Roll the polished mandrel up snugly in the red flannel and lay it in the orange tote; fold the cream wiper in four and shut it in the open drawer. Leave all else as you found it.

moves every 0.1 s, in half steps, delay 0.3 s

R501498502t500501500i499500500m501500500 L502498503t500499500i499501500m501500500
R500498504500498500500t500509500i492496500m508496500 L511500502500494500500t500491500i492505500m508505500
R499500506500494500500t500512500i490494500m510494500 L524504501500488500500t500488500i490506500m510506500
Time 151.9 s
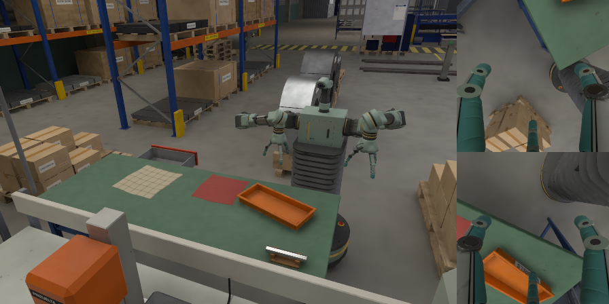C525 R568703658500600500590500457142t500418647i571541647m429541647e520664705 L656678572500600500410500543142t500582647i571459647m429459647e706637619

R498502508500488500500t500511500i491494500m509494500 L543508501498476501500t500489500i490505500m510506500
R498502511500486500500t500508499i491495499m509495499 L558512501498468501500t500492500i491505500m509505500
R496504512500482500500t500506500i491495500m509495500 L569516501498460501500t500494500i490505500m510506500
R494504513500480500500t500505500i491495500m509495500 L577518501498458501500t500495500i490506500m510506500
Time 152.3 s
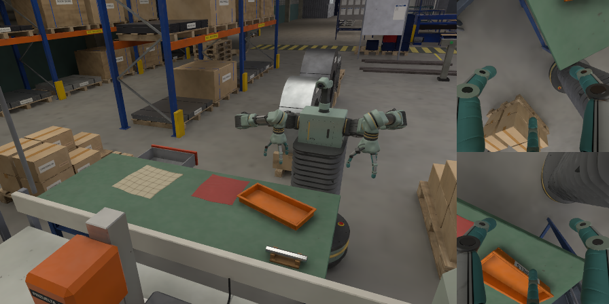C525 R568703658500600500592500460125t500430647i561535647m439535647e520664705 L660679572500600500407500537125t500571647i561465647m439465647e710637619

R493506516500476500500t500506500i490494500m510494500 L578520500498456501500t500495500i491506500m510505500
R493506516500474500500t500507500i490494500m510494500 L578520500498456501500t500493500i490506500m510506500
R493508516500474500500t500508500i490494500m510494500 L578520500498456501500t500492500i490506500m510506500
R493508516500474500500t500508500i490494500m510494500 L578520500498456501500t500492500i490506500m510506500
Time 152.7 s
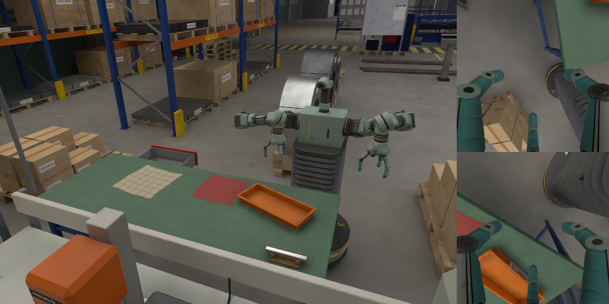C525 R566704660500600500596500472104t500437647i550529647m450529647e518664708 L673683572499600499401499512103t500563647i550471647m450471647e723641620

R492508517500474500500t500508500i490494500m510494500 L578520500498456501500t500492500i490506500m510506500
R492506517500474500500t500508500i490494500m510494500 L578518500498456501500t500491500i490506500m510506500
R492506517500474500500t500508500i489494500m511494500 L578518500498456501500t500491500i495502500m505503500
R492506517500474500500t500511500i489494500m511494500 L578518500498456501500t500489500i495502500m504502500
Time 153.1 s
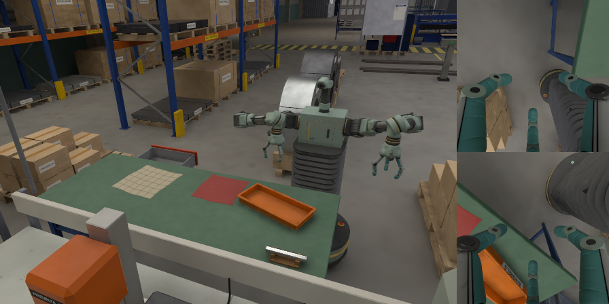C525 R565706663500600500599500488079t500447647i539522647m461522647e517665710 L687687571499600497401498484079t500554647i539478647m462478647e734645623

R492506517500474500500t500512500i491495500m509495500 L578518500498456501500t500488500
R493506516500474500500t500512500i495497500m505497500 L578518500498456501500t500496499i493504498m507504498
R493508516500474500500t500512500i497498500m503498500 L577518501498456501500t500489497i483510494m517510494
R492508517500474500500t500503499i495497498m505497498 L577520501498456501500t500496499i496502499m504502499
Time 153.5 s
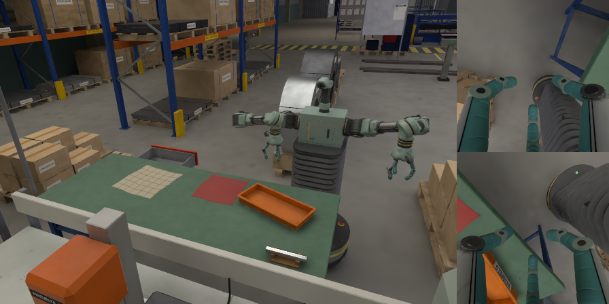C525 R564708665500600500600500504052t500459647i527515647m473515647e516665714 L701691571499600496410497457061t500541647i532481647m468481647e745650627

R492508517500474500500t500511496i484491493m516491493 L577520501498456501500t500498501i505497502m495497502
R492506517498474501500t500502499i498499499m502499499 L578518500498456501500i510495503
R492506517497474499500t500510498i491495497m509495497 L578518500498456501500
R492506517499474498500t500499502i508505503m492505503 L577518499498456501500
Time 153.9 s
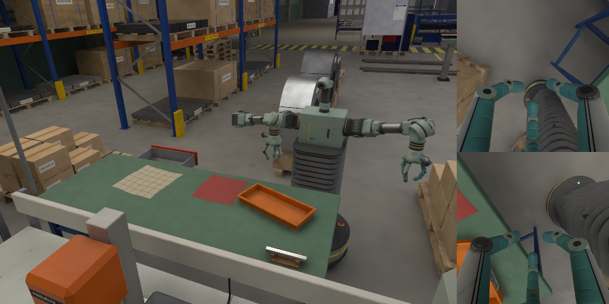C525 R562709668500600501598500521034t500469646i519511645m481511645e514665717 L715695571499600495425496434045t500534646i525485645m475486645e753655631

R492508517500474500500t500501500i500500501m500500501 L575518500497456499500
R492508517500474500500t500497502i508504503m492504503 L575518500500454500500
R492508517500474500500t500499501 L578518500500454500500
R492506517500474500500 L578518500498456501500
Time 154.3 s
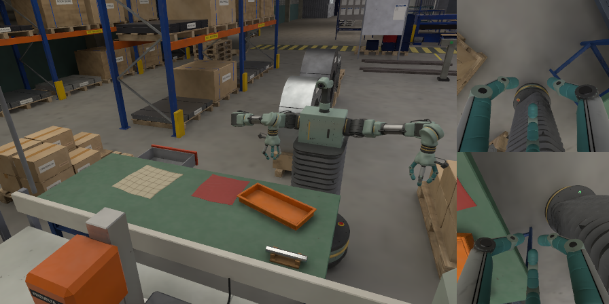C525 R561711670500600500593500537030t500474645i518511645m482511645e513666720 L730699570500600494446495416055t500536647i531482647m469482647e760659635

R492506517500474500500 L577518501497456499500
R492506517500474500500i501501500m499501500 L577518501497456499500
R492508517500474500500 L577518501498456501500
R492508517500474500500 L577518501498456501500
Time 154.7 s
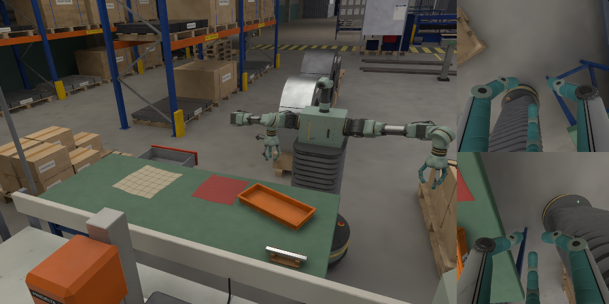C525 R560712673500600500586500552037t500473646i523513647m477513647e512666724 L744703570501600493472494404055t500536647i531482647m469482647e764663639

R490508518500474500500 L575518500498456501500
R490506518500474500500 L577518499497456499500
R492506517500474500500 L575518500497456499500
R492506517500476500500 L577518501498456501500
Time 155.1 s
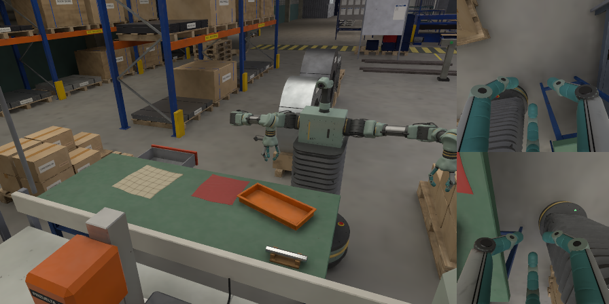C525 R558714676500600500576500565038t500473646i523513647m477513647e511667727 L758707570502600493500493400055t500536647i531482647m469482647e767667641

R493508516500476500500 L577518501498456501500
R492506514500478500500 L577516501498456501500
R494506513500482500500 L571516500497458499500
R493504511500484500500 L566514499497462499500
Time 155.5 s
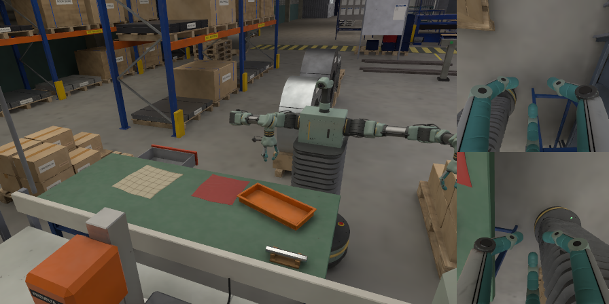C525 R557716678500600500565500576038t500473646i523513647m477513647e511667730 L772711570503600493528492404055t500536647i531482647m469482647e768669642

R495502510500486500500 L555512501499468498500
R495502508500488500500 L543508501500476500500
L527504502499484498500
R499500506500496500500
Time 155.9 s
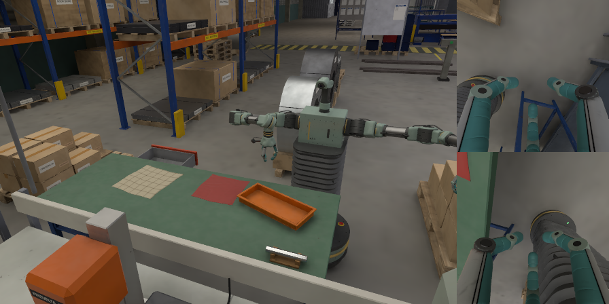C525 R556717680500600500556500583038t500473646i523513647m477513647e510668732 L785714569504600493550492414055t500536647i531482647m469482647e767669641

L502496503
hold
hold
hold
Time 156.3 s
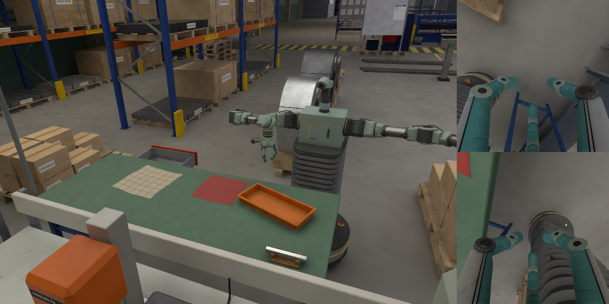C525 R556717680500600500553500585038t500473646i523513647m477513647e510668733 L788715569505600493556491418055t500536647i531482647m469482647e767669640

hold
hold
R498496504 L499494506
L499492506
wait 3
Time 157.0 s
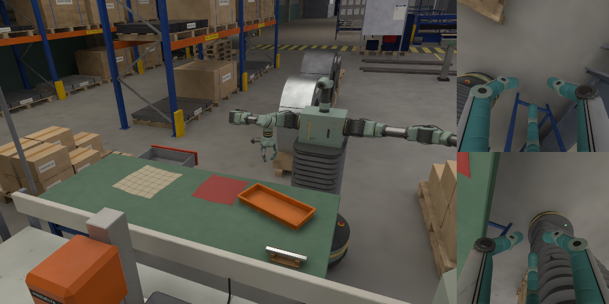C525 R555717681500600500553500585038t500473646i523513647m477513647e510667733 L788715569506600493556491418055t500536647i531482647m469482647e767669640

hold
B502500496
L498496504 B504500488
B508501477
L496496500500500500500 B512501468
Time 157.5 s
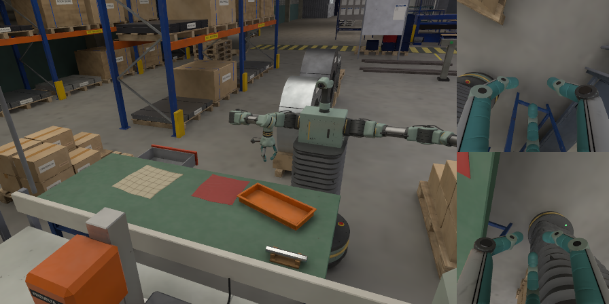C525 R555717681500600500553500585038t500473646i523513647m477513647e510667734 L788715569506600493556491417055t500536647i531482647m469482647e766669640

B515501459
L498498501 B518500451
B520500443
B523500436
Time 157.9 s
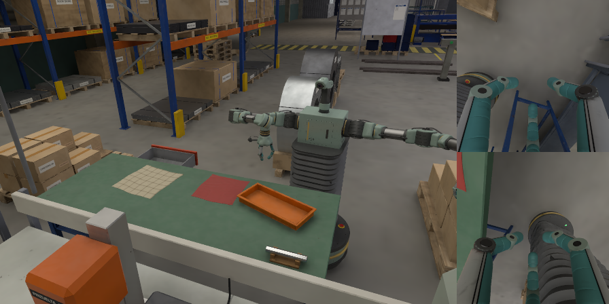C525 R549717685500600501561500579038t500473646i523513647m477513647e509668742 L771715553505600493548491413055t500536647i531482647m469482647e756669626

B525501430
B527501425
B528500422
B529500420
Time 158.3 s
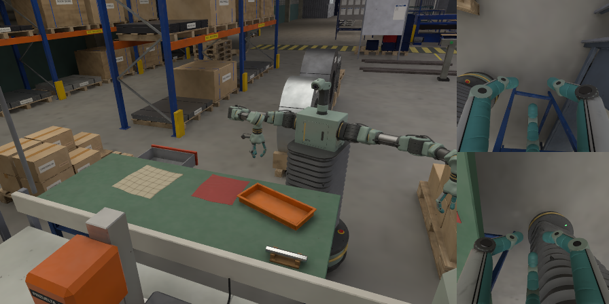C525 R538717697500600500574500567038t500473646i523513647m477513647e509668760 L731715526503600492531491405055t500536647i531482647m469482647e730669600

B529500418
B529500418
R502498503 B529500419
B528500422
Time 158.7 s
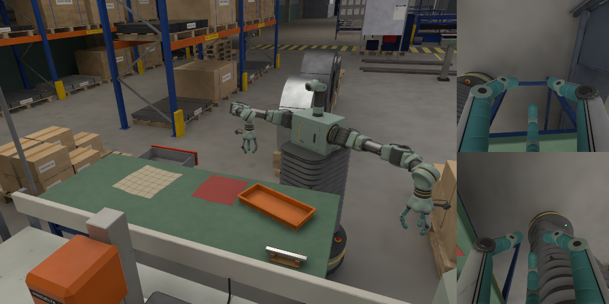C525 R527717714500600501588500547038t500473646i523513647m477513647e514668783 L674715502501600491508491401055t500536647i531482647m469482647e691669575

B526500425
B525501430
B523501435
B521501442
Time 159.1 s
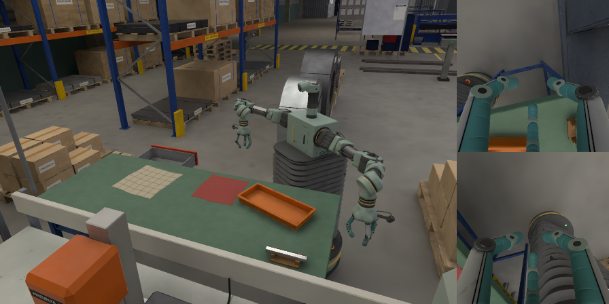C525 R521717734500600500597500525038t500473646i523513647m477513647e524668803 L614715493499600491484491402055t500536647i531482647m469482647e648669560

B518500449
B515500458
B512500467
B508501476
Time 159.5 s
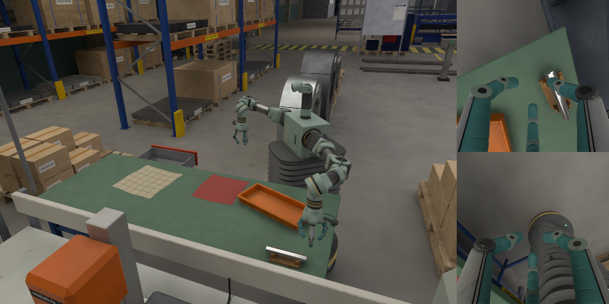C525 R520717749500600500600500508038t500473646i523513647m477513647e535668817 L569715495498600492467491406055t500536647i531482647m469482647e613669555

L504496502 B505501485
hold
hold
hold
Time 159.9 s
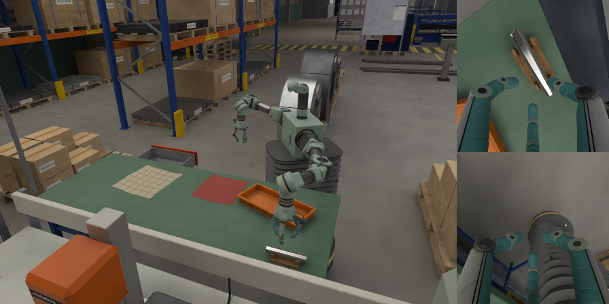C525 R520717756500600500600500500038t500473646i523513647m477513647e541667822 L549715499497600492460491409055t500536647i531482647m469482647e598669555

hold
hold
hold
hold
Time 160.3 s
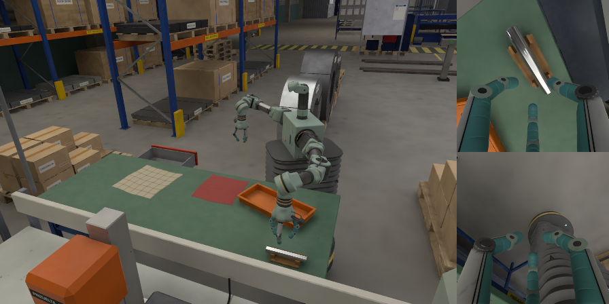C525 R520717755500600500600500500038t500473646i523513647m477513647e541667822 L549715499497600492460491409055t500536647i531482647m469482647e598669555

hold
L511510495
L520526487498500501500
L528542480
L528548480498500501500
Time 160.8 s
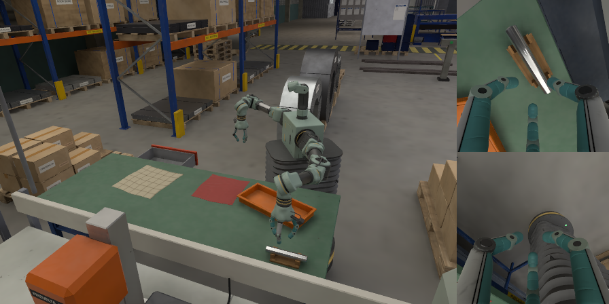C525 R520717755500600500600500500038t500473646i523513647m477513647e540667822 L549715499497600492460491409055t500536647i531482647m469482647e598669555

L521548484
L514544489498500501500
L506540494
L502538496
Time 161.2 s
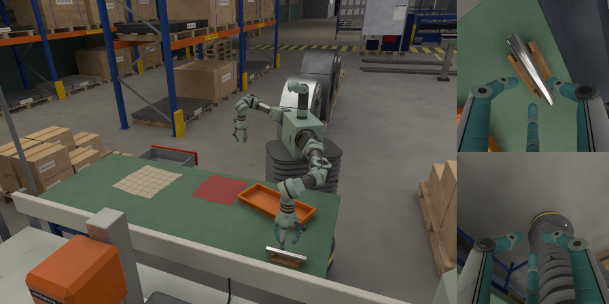C525 R520717755500600500600500500038t500473646i523513647m477513647e540667822 L553723495497600491460490409055t500536647i531482647m469482647e601673554

L502532499
L502526499
L501514502
L501504502
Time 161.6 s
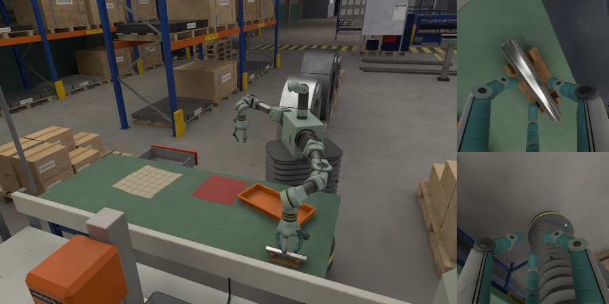C525 R520717755500600500600500500038t500473646i523513647m477513647e540667822 L554731494497599490460490409055t500536647i531482647m469482647e601676554

Lt500491500i493504500m507505500
Lt500487499i490505500m510506500
Lt500492499i490506500
Lt500499500i496502500m504502500
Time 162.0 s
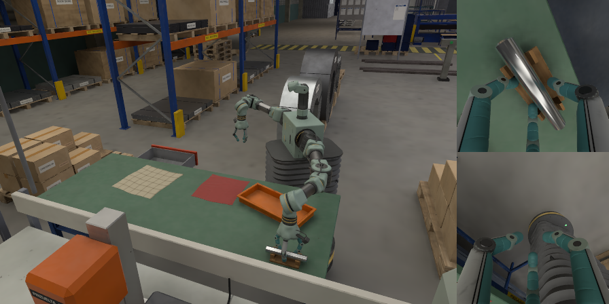C525 R520717756500600500600500500038t500473646i523513647m477513647e540667822 L554733494496599491460490409054t500536647i531483646m470483646e600676554

Lt500499499
Lt500494498i496502498m504502498
Lt500489496i490506495m511506495
Lt500484494i483510492m517510492
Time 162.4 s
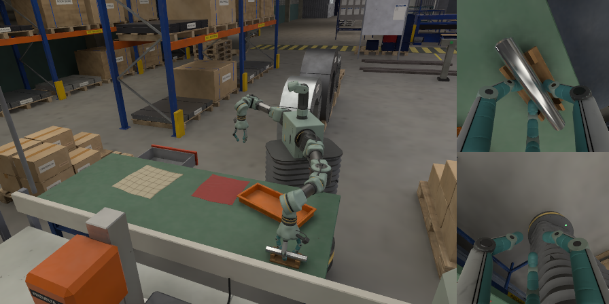C525 R520717756500600500600500500038t500473646i523513647m477513647e540667822 L554733494496599491460490409037t500528647i522487646m478487646e600676554

Lt500485494m514509493
Lt500485494i488508494m511508494
Lt500486495m508508496
Lt500487496i495507497m505507497
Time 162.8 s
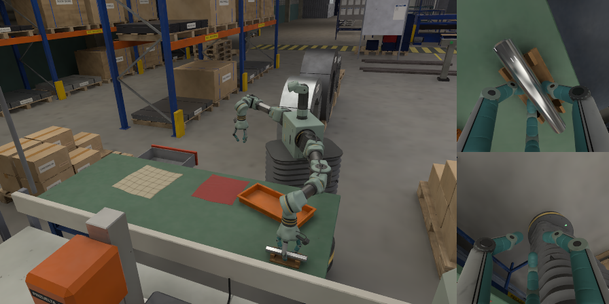C525 R520717755500600501600500500038t500473646i523513647m477513647e540667822 L554734493497600491460490409020t500523645i512490642m489490642e601676554

Lt500490497i498506499m502506499
Lt500492497i501504500m499504500
Lt500488495i496507497m504507497
Lt500486494i493508495m507508495
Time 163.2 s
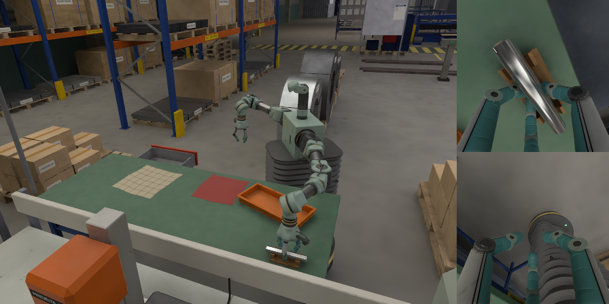C525 R520717755500600500600500500038t500473646i523513647m477513647e541668822 L554734493496599490460490409018t500523646i510490643m491490643e601676554

Lt500483493i491510494m509510494
L502488503
L502482503
L502476503
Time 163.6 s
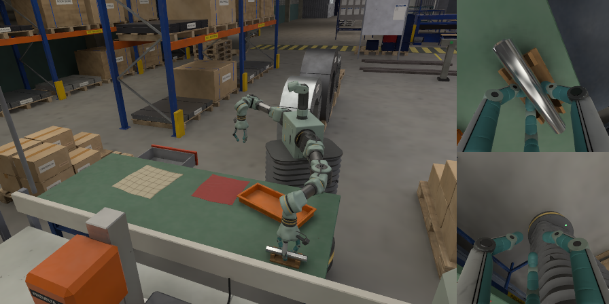C525 R520717755500600500600500500038t500473646i523513647m477513647e541668822 L554734493496599491460490409017t500522646i509490643m491490643e601676554

L502470503
L502466506
L500470504
L500472504
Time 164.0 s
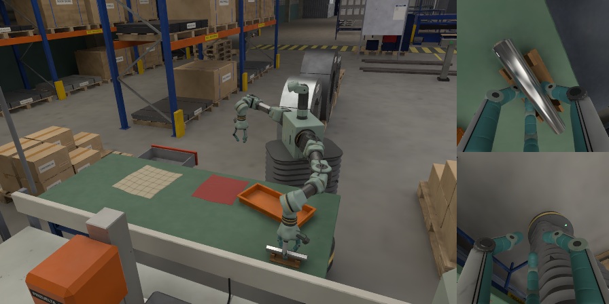C525 R520717755500600500600500500038t500473646i523513647m477513647e541668822 L554732493496599491460490409016t500522646i508490642m492490643e601676554

hold
hold
hold
L503468505
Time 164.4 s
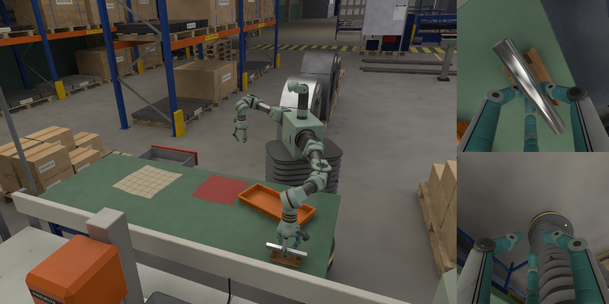C525 R520717755500600500600500500038t500473646i523513647m477513647e541668822 L554729493496599491460490409015t500521646i508490642m493490643e600675554

L503446508498502501500
L497420525498504501500
L493416549500506500500
L487434584499512498500
L484464609501516497500
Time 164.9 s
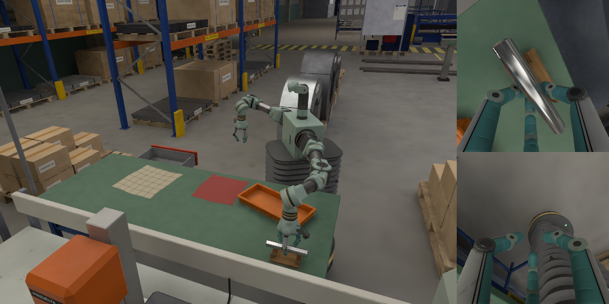C525 R520717755500600501600500500038t500473646i523513647m477513647e541668822 L554724494496599490459490409015t500522646i508490642m493490643e601673554

L480486626501518497500
L479492632502518499500
L477494635502518499500
L478496637503518498500
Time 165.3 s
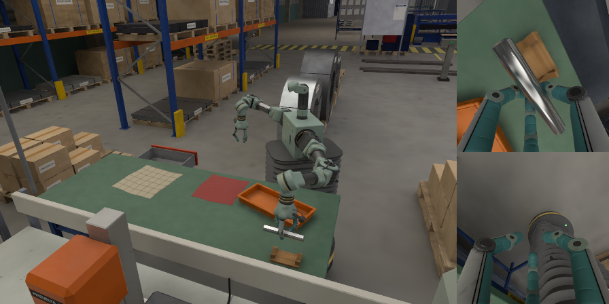C525 R520717755500600500600500500038t500473646i523513647m477513647e541668822 L551715508496599490453490413015t500522646i508490642m493490643e610675553

L477494635503520498500
L477494635502520499500
L477494635502520499500
L477494635503518498500
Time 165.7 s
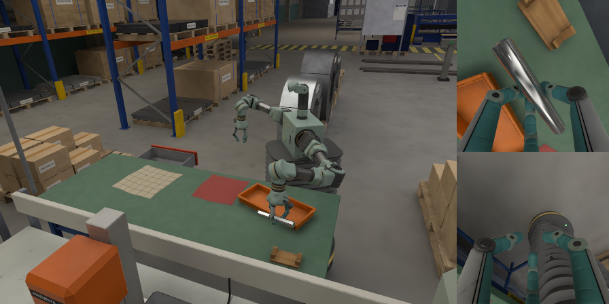C525 R520717755500600500600500500038t500473646i523513647m477513647e541668822 L546715532496600491443491418015t500521646i508490642m493490643e614677553

L478494634503518498500
L477494635503520498500
L476494634503520501500
L476492634503520501500e433470509
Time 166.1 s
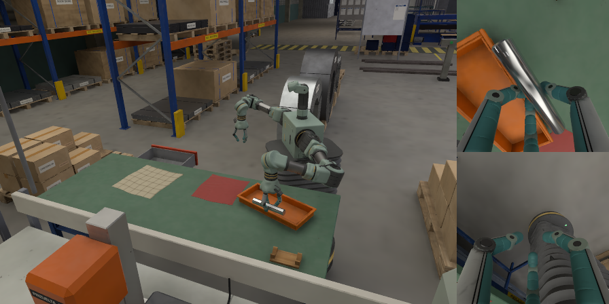C525 R520717755500600500600500500038t500473646i523513647m477513647e541667822 L541715556497600492433492426015t500522646i508490642m493490643e610675553

L476492634503518501500e428464513
L477492635503518498500
L478494634503518498500
L478494634502520499500
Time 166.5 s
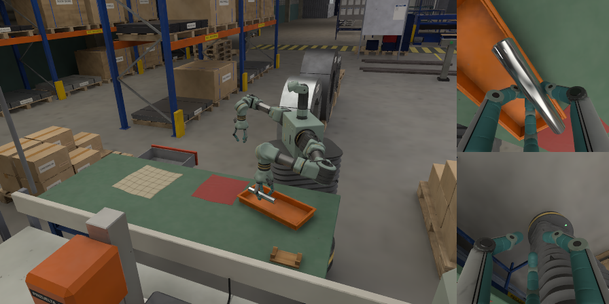C525 R520717755500600500600500500038t500473646i523513647m477513647e540667822 L536716580497600494425493435015t500522646i508490642m493490642e599671555

L476494634502520499500
L476494634502520499500
L476494634503518498500
L478494634502518499500
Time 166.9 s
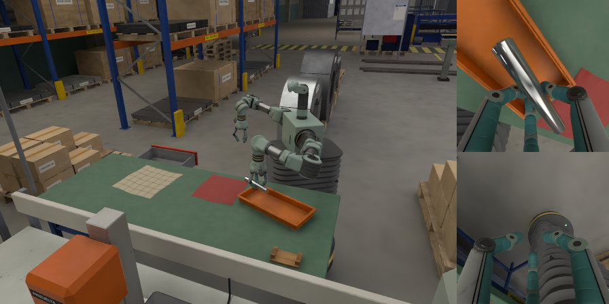C525 R520717755500600500600500500038t500473646i523513647m477513647e540668822 L532716604497600495417495444015t500522646i508490642m493490642e581665560

L477492633503518501500
L477492633503520501500
L477494633502520499500e395488592
L477494633502518499500e400490603
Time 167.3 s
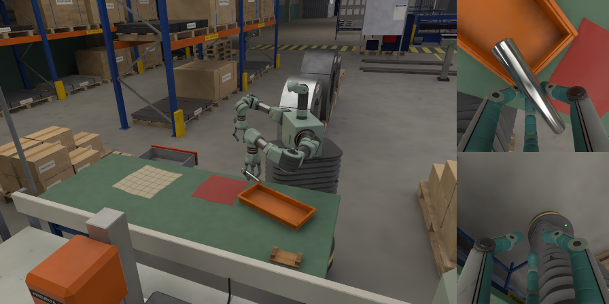C525 R520717756500600500600500500038t500473646i523513647m477513647e540668822 L527716628498600496411496454015t500522646i508490642m493490642e560662571

L479494632502518499500e409492607
L478494630503518498500e420494610
L478494630502520499500
L478494630503520501500
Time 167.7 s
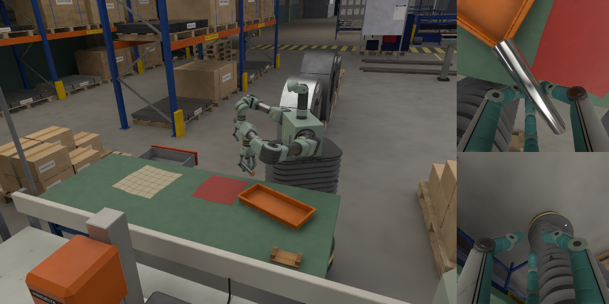C525 R520717756500600500600500500038t500473646i523513647m477513647e540667822 L522716652498600497406497465015t500522646i508490642m493490642e541661589

L478494630503520501500
L477494628503518501500
L479494620502516499500
L483494608502516499500
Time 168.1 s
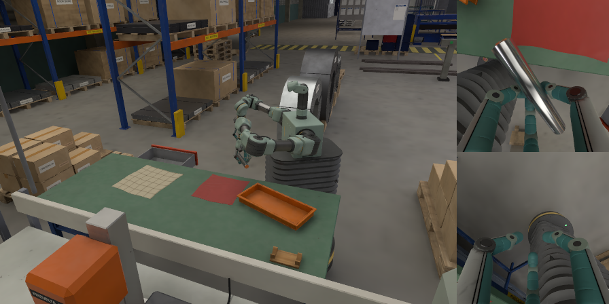C525 R520717756500600500600500500038t500473646i523513647m477513647e540667822 L517716676499600498403499477015t500522646i508490642m493490642e529660611

L488492586502514499500
L491492565503510501500
L495492536
L498492515501502502500
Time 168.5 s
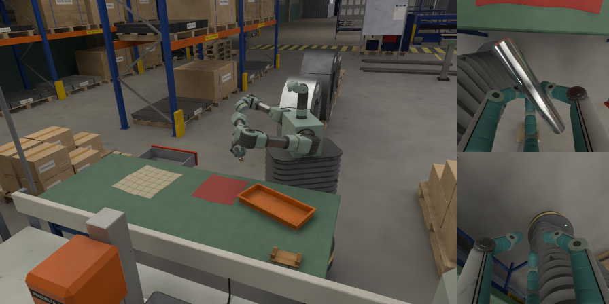C525 R520717756500600500600500500038t500473646i523513647m477513647e540667822 L513717697501600498401500487015t500522646i508490642m493490642e523659631

hold
L502492499501500502500
hold
hold
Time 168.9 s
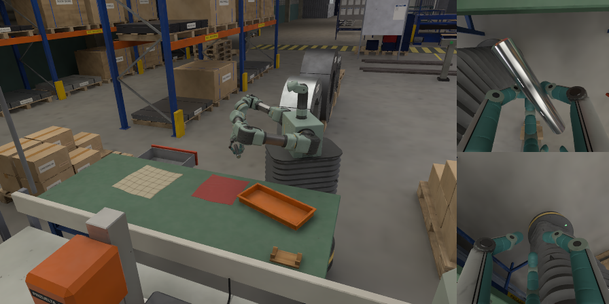C525 R520717756500600500600500500038t500473646i523513647m477513647e540667822 L511717704501600499400501491015t500522646i508490642m493490642e523659635

B501498504
B503495511
B506490521
B509486530
